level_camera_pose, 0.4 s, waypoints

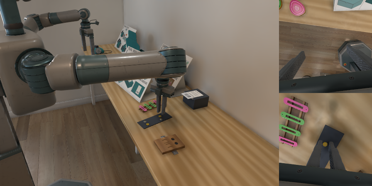R 121 626 968, 0 100 0, 77 0 -64, 20. L -377 410 1449, 0 100 0, 61 0 -79, 128. Base. Camera 665, 0 46 89, 100 0 0
R530656492500600500577500436020 L406603612500600500561500421128 B500500500

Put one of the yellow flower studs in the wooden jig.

R530661492500600500577500436020 B500501500
